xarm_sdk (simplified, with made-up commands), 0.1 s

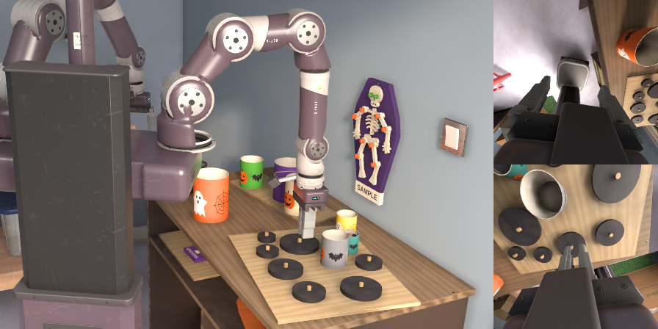R 164 -473 128, 0 0 -100, -94 -33 0, 15. L 414 22 274, 0 0 -100, 0 -100 0, 94. Base. Camera -1300 -417 807, 94 6 -33, 8 -100 3
right.set_servo_cartesian([163.8, -473.2, 127.7, 179.9, 0.1, -70.7])
right.set_gripper_position(131)
left.set_servo_cartesian([413.8, 21.6, 274.0, -179.9, 0.1, 0.0])
left.set_gripper_position(850)
base.move(0.0, 0.0, 0.0)

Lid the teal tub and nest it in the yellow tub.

right.set_servo_cartesian([161.7, -474.2, 127.7, 180.0, 0.1, -70.7])
left.set_servo_cartesian([411.3, 20.7, 275.0, -179.9, 0.1, 0.0])
base.move(6.7, 4.3, 0.0)
